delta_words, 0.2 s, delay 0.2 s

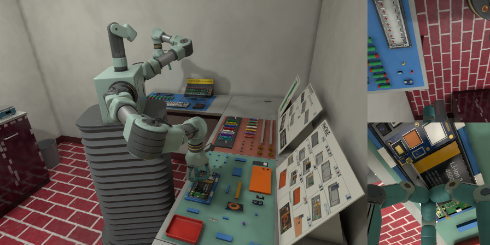R 23 607 748, 3 100 0, 18 -1 -98, 1, tips 0 -8 133, 8 5 133, -7 4 132. L -191 327 1656, 0 100 0, 4 0 -100, 142, tips 0 82 147, 71 -41 147, -71 -41 147. Base. Camera 1450, -3 42 91, 100 6 0

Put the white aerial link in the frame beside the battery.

R left 15 down 13 away 3 tipaway 0 close 1t500502498i497498498m500499500 L right 0 B500500500
